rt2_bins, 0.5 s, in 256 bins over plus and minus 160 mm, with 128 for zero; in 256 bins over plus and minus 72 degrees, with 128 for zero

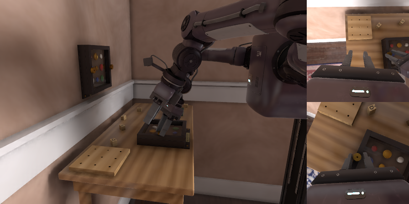R 472 12 66, 40 21 -89, 46 -89 0, 34. L 479 202 189, 49 -8 -87, -15 -99 1, 34. Base. Camera 368 771 383, 17 -95 -25, -98 -18 0

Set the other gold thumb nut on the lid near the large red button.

0 138 90 153 128 128 118 177 128 128 128 128 128 128 177 128 128 128
